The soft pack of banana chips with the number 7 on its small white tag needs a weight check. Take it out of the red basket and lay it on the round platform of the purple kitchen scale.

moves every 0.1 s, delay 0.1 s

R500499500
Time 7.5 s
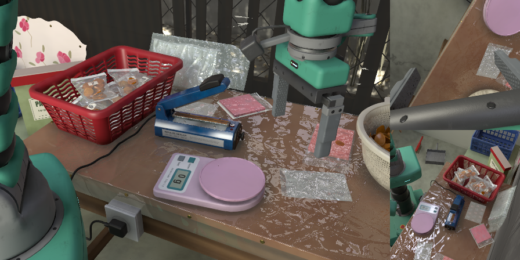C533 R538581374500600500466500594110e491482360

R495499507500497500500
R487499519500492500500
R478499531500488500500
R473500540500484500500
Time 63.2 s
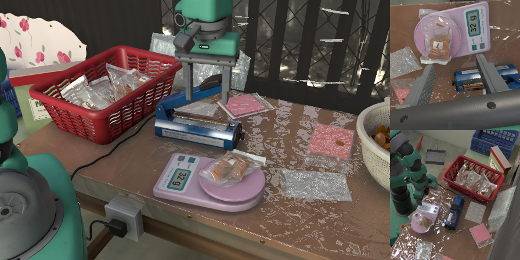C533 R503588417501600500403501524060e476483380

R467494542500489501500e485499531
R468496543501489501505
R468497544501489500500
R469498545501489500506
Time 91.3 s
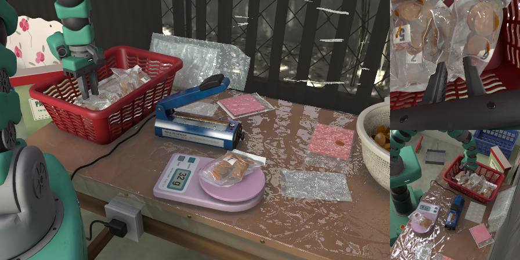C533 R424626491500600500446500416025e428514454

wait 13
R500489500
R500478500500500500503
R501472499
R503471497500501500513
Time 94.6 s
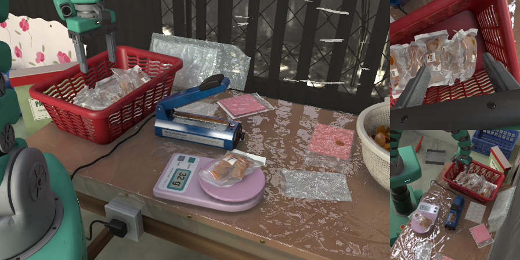C533 R437598476501600500434500425077e440492431

R481537504500503500500
R485533502500503500497
R490526502
R494523501
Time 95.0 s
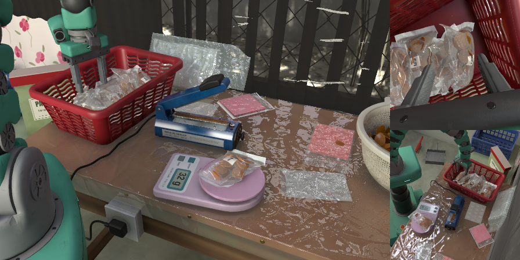C533 R430614478500600499430500428063e434501440

R496521500
R498521500501500500500
R499518499
R499515499
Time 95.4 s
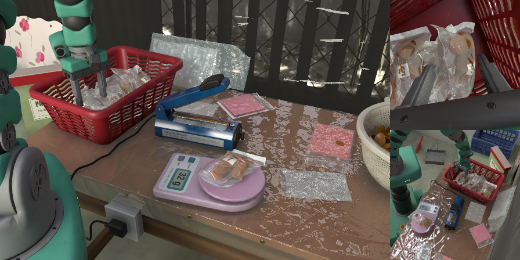C533 R429624478500600500430500428063e432508445

R499509499
hold
hold
R500499499500500500460
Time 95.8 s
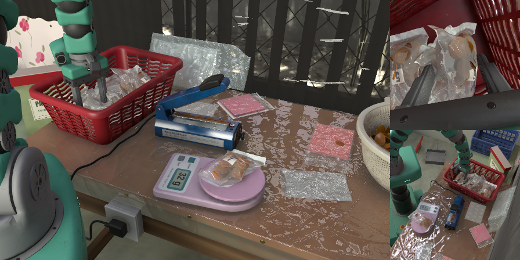C533 R428627478500600500430500428063e432511447

R500499499500500500460
R500499500500500500460
R500499500500500500487
hold
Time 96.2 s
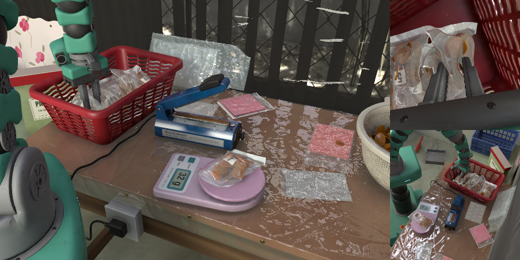C533 R428627478500600500430500428013e432511447

hold
R500498500
R499491498500499500500
R499484497500497500500
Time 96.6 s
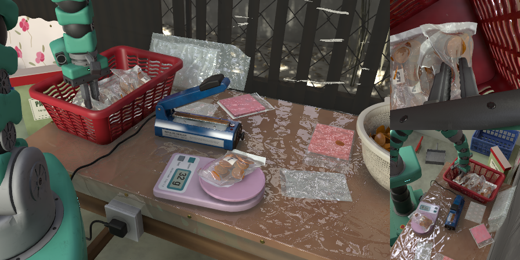C533 R428626478500600500431500428013e432510447

R498481496500495500500
R498482495500494500500
R497485491500494500500
R497489489500494500500
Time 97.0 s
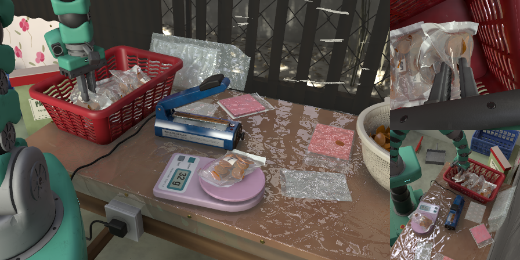C533 R428619476500600501436500423013e432505442

R496493487500494500500
R496495487500494500500
R497495487499494500500
R497496489499495500500
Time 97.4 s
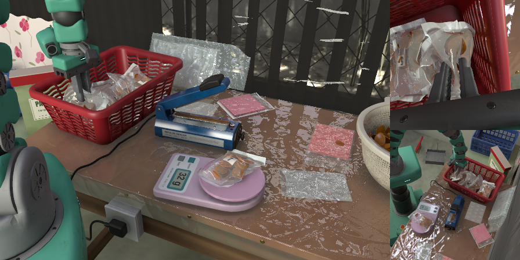C533 R426617470500600501444501417013e432502438

R498497493
hold
hold
hold
hold
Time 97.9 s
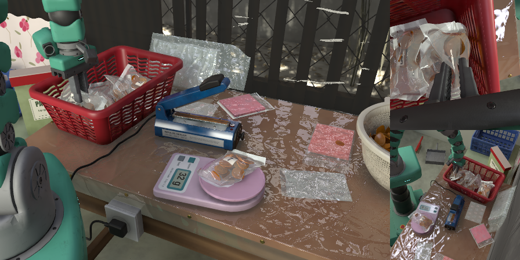C533 R426616468500600500446500416013e432501435

hold
hold
hold
hold
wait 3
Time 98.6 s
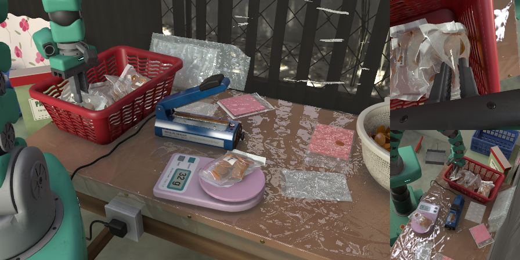C533 R426616468500600500446500416013e432501436

hold
hold
hold
hold
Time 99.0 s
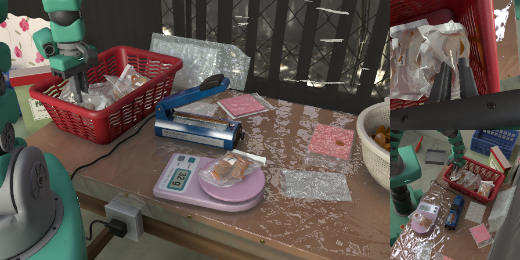C533 R426616468500600500446500416012e432501436

hold
hold
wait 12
R501502501498499501500
R503505502496499503500
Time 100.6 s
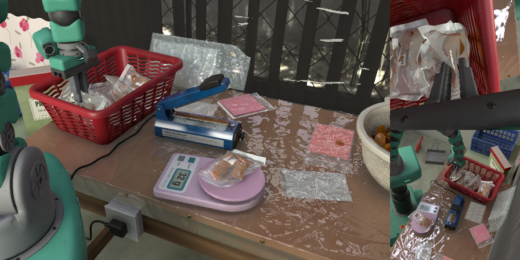C533 R426616468500600500446500416012e432501436

R505506503495499503500
R505505503496499503500
R504505504496499503500
R504506503495499502500
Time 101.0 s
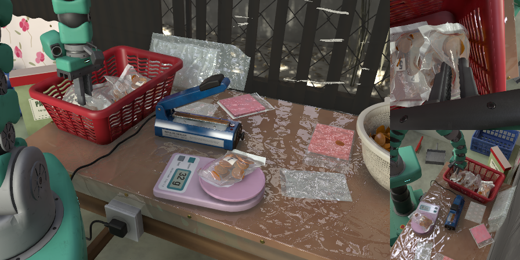C533 R427619469496600493448492415012e437505440

R504506503495499502500
R505505504495499503500
R506504507496499503500
R505504507495499502500
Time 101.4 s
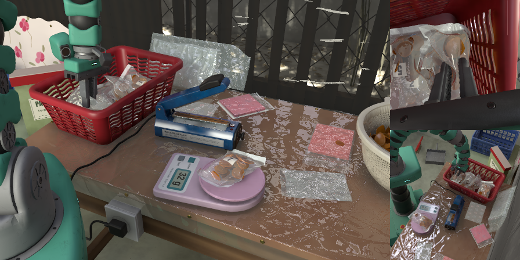C533 R429622470492599486450483415012e442509445

R505504506495499502500
R506504510495499502500
R506503509495500503500
R506503509496500503500
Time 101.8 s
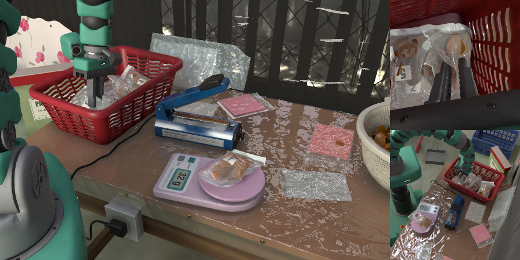C533 R432624474488597478452475416012e445515450

R506503509495499502500
R505504509495499502500
R506503510496500502500
R505503507496500502500
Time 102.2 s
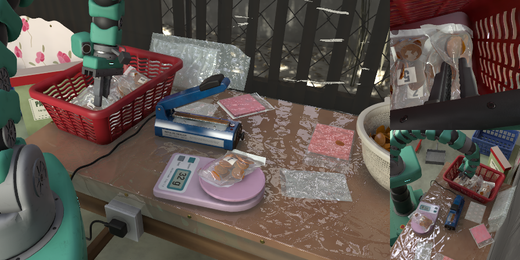C533 R434626478484594471454467418012e447520456

R503502505
R501500501499500500500
R500499500
hold
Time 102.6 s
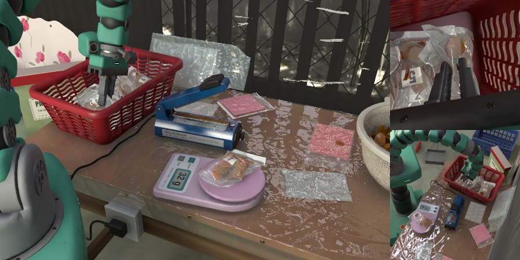C533 R436626480482593467455462419012e448524459

hold
hold
hold
hold
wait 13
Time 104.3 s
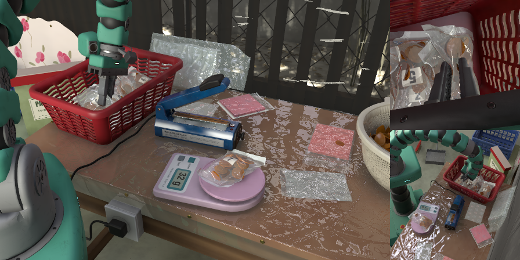C533 R436626480482593467455462419012e448524459

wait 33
R500499500500500500524
hold
hold
hold
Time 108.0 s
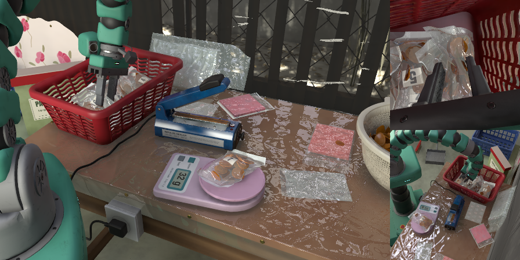C533 R436626480482593467455462419036e448524459

R499499500500500500504
R500498500
R500496501
R502488504
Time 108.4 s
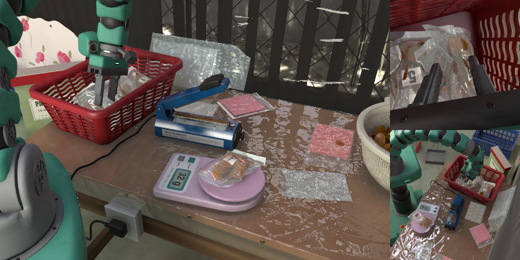C533 R436626480482593467455462419040e448524459

R504479507
R505474509
R504474509500500499507
R504474507502501499500
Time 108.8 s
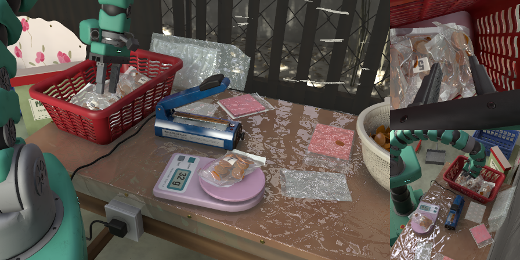C533 R438617483482593467455463419040e448520459

R504473503503502498525
R504471497506504496500
R503470493509505493517
R503469490511506493500
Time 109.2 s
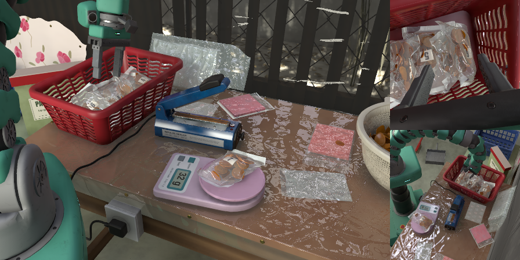C533 R439606483485596475450471419079e448511453

R503471490510507493518e500469463
R503471490511507493500
R502472489510506493509
R503477492508505494500
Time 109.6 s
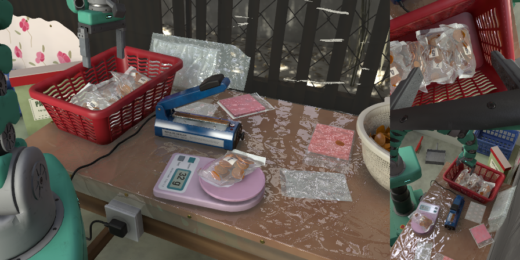C533 R441594479495600493439491421110e447496437

R502484494506504496500
R501491498
hold
hold
